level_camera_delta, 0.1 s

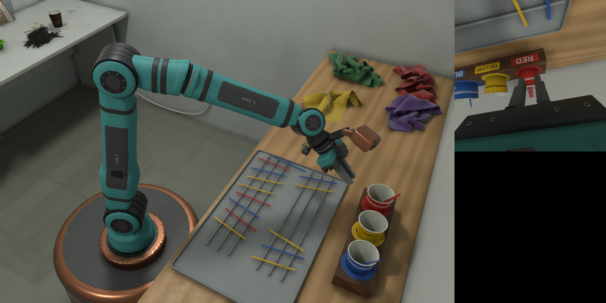R 374 866 841, 63 70 -33, 46 1 89, 19. Camera 977, 0 67 74, 100 0 0

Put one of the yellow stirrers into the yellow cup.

R484518516510488520500
